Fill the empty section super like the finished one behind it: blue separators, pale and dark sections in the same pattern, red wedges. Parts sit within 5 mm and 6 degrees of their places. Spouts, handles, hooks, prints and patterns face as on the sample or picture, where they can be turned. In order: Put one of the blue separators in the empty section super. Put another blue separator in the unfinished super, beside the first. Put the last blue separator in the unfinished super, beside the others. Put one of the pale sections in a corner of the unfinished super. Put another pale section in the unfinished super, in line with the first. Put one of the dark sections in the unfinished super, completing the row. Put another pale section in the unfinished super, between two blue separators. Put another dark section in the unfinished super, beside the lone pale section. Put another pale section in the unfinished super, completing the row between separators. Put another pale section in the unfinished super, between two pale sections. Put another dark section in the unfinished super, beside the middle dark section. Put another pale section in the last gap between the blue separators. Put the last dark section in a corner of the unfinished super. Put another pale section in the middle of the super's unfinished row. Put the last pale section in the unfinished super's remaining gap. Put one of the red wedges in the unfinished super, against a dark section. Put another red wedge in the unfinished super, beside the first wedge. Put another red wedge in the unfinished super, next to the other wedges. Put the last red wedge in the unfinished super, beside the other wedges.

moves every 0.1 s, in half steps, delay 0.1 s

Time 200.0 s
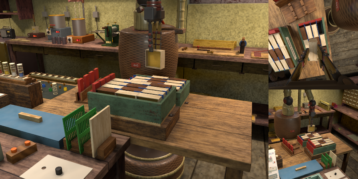C520 R520549535500600498558501582031e519396600

R459526596502480501500
R466542577499482502500
R476552555499488502500
R487546529502494501500
R495532513502498501500
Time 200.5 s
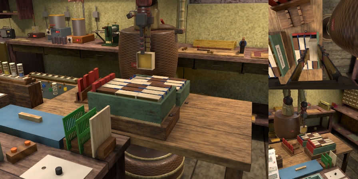C520 R511558557500600498543501590031e515396606

R499518504
R499508502
hold
hold
hold
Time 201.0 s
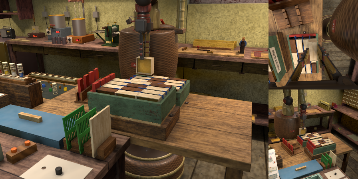C520 R510564558500600499542501591031e515399601

hold
hold
R500498500
hold
R499498502
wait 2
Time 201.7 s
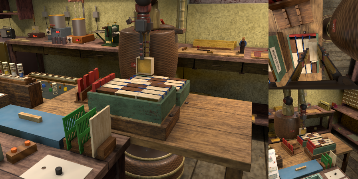C520 R510564558500600499542501591031e515399601

R494504506
R488510509
R489514507
R493516502
R496518499
R499522497
